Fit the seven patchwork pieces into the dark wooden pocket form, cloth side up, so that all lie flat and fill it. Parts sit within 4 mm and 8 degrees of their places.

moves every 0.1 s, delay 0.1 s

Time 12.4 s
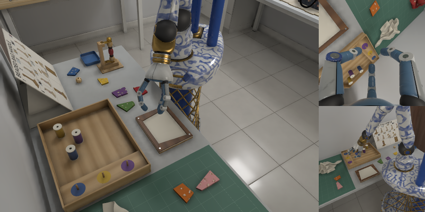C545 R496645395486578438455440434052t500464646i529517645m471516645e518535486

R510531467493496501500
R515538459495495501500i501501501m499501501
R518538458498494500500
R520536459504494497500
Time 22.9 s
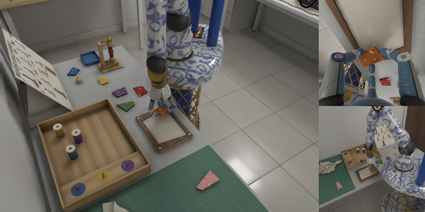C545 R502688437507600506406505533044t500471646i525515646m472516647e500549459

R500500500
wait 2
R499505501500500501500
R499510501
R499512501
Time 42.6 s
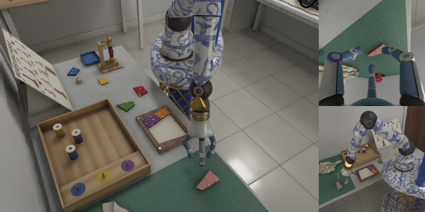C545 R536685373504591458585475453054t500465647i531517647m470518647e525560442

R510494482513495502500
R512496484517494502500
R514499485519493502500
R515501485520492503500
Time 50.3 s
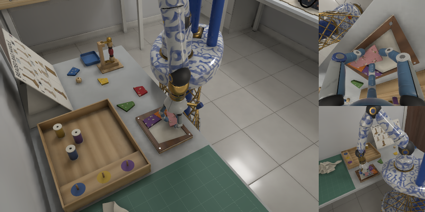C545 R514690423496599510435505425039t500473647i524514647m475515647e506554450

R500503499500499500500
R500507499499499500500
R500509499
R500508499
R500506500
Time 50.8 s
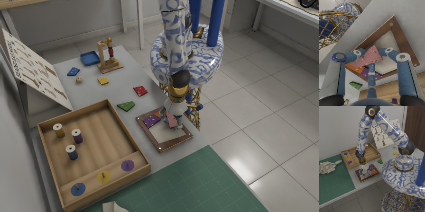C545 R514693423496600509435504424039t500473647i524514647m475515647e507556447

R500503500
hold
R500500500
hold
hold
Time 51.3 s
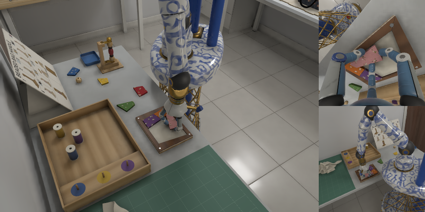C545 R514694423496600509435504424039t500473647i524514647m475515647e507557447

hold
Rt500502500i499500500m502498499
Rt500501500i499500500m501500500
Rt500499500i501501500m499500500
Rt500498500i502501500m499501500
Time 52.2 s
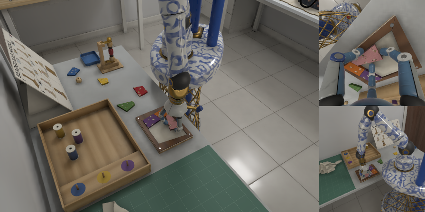C545 R514694423496600509435504424048t500468647i527516647m472516647e507557447

hold
hold
R500500500500500497500
R498501500499500492500
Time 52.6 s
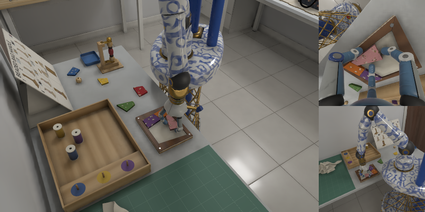C545 R515694423498600509435505424051t500467647i529517647m471517647e506557447

R498501501498500491500
R500500504
R503500506
R504500506
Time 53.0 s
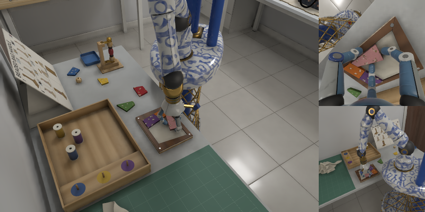C545 R515694424505600507436509424051t500467647i529517647m471517647e500557448

R502500505
hold
R500499500
R500497499
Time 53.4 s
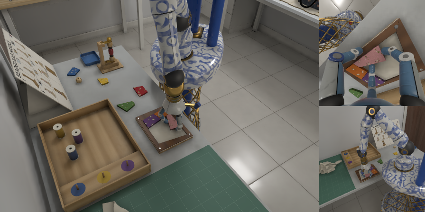C545 R515694425505600507436509424052t500467647i530517647m470517647e500557449

R500493499498500502500m501500499
R500489501494500505500
R501489502493500506500
hold
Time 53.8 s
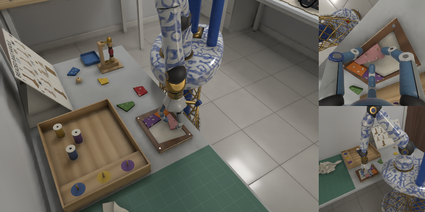C545 R515690425500600500436500423051t500467647i530517647m471517646e507552452

R500498500
hold
hold
R501502497
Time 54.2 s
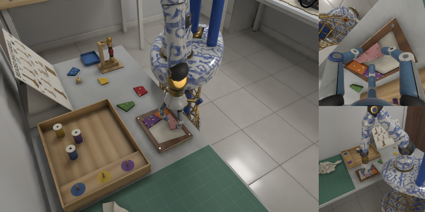C545 R515690425499600500436499424051t500467647i530517647m471517646e508551452

R501505495502500500500
R501507495509500503500
R500506497515500506500
R500504500512500505500
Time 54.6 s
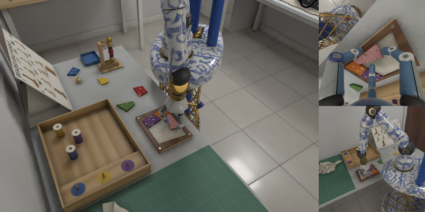C545 R515692424495599511435506424051t500467647i530517647m471517646e508556447

R499503503
R498501504
R499500502
R500498499
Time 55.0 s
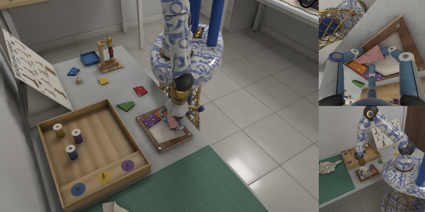C545 R515693425493599516435508424051t500467647i530517647m471517646e509557446

R501496498499500499500
R500493501491500497500
R498492503484500494500
R499493504488500495500
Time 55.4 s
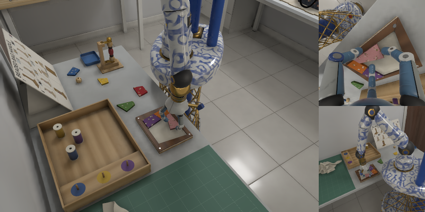C545 R515691425498600504436501424051t500467647i530517647m471517646e508553451

hold
hold
hold
R494494496499502500500t500498500i501501500m497501501
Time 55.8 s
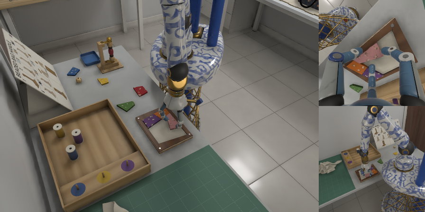C545 R515690425500600500436500424051t500467647i530517647m471517646e508552452

R488487490497505501500t500494500i505503500m494503501
R477483481490509503500
R466482473483512505500
R459484469477513505500
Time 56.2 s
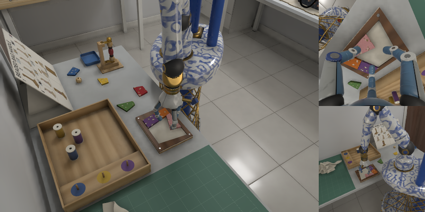C545 R506684417495599487427488433062t500461647i534520647m466520647e509548458

R456486469472513505500
R454485469468513506500
R451484470468513507500
R445484475473514507500e514517477
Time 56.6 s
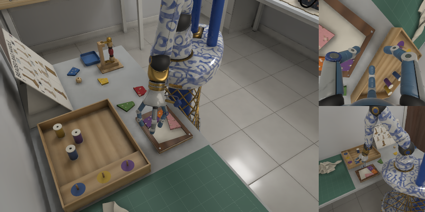C545 R487677403483585450418460459063t500461647i535520647m466520647e520549454

R442485482480515506500
R441485490487516503500
R439485498493517501500
R440486509497516500500
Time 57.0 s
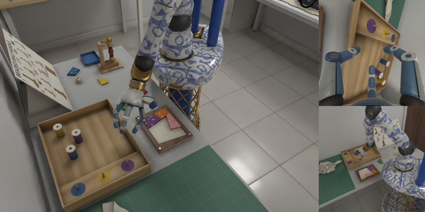C545 R465672398469573439414451484063t500461647i535520647m466520647e517553450

R443487517500516500500
R445488525502517501500e485496508
R447489530503517501500e487497507
R449490534502516501500e485498507
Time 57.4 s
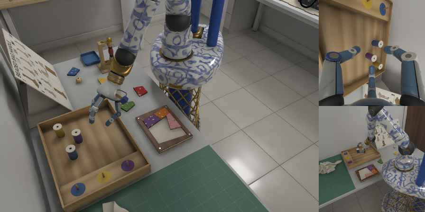C545 R440667407456573449413451505063t500461647i535520647m466520647e507551453

R451493537500515501500e482500506
R458497534497514500500e480502504
R466501529495511500500
R478504520495507500500
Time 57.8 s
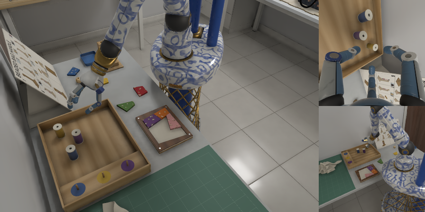C545 R419664422445572457416451525063t500461647i535520647m466520647e497551457

R489507511497504499500
R496505504
hold
hold
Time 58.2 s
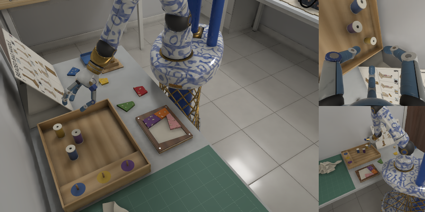C545 R416666425444571457417453530063t500461647i535520647m466520647e494553456

hold
B494498501
B482496502
B468492502
B456489502
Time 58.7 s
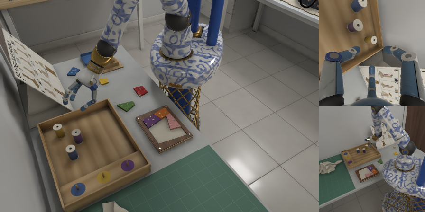C545 R417666430445572458417453529063t500461647i535520647m466520647e494553463

B447487503
B441487503
B440486503
B442486503
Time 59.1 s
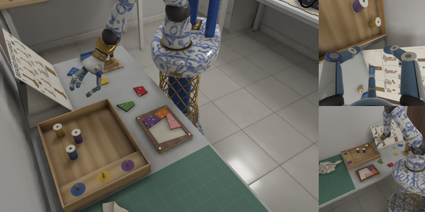C545 R419666452445571457417453529063t500461647i535520647m466520647e496553488

B449487503
B459490502
B470493502
B485497501
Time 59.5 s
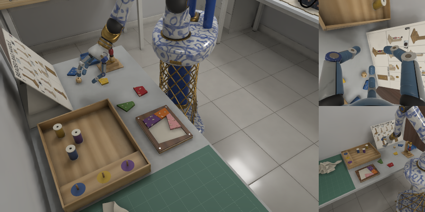C545 R420666473445571456416453528063t500461647i535520647m466520647e496553506

hold
hold
hold
hold
